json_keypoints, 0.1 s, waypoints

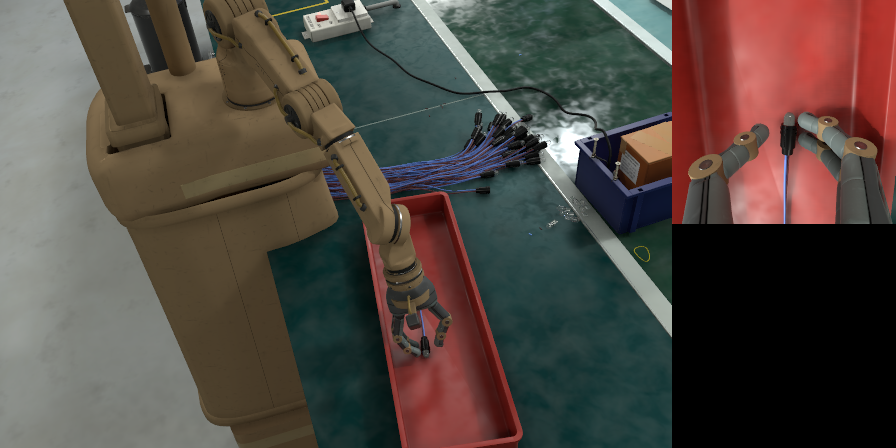R 211 -450 28, 11 -31 -94, -98 14 -16, 24, tips 0 -20 122, 10 18 123, -10 19 123. Camera 16 -1102 970, 9 72 -69, 96 -25 -13
{"arm": {"points": [197.8, -412.2, 140.8, 231.9, -452.8, 31.0, 189.3, -446.5, 24.1], "thumb": [0.0, -19.6, 122.1], "index": [9.7, 18.2, 123.2], "middle": [-9.7, 18.5, 123.1]}}

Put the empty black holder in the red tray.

{"arm": {"points": [218.8, -405.8, 198.1, 246.1, -424.3, 80.7, 203.1, -419.8, 78.0], "thumb": [0.0, -19.3, 122.0], "index": [9.7, 17.1, 122.1], "middle": [-9.7, 18.3, 122.4]}}
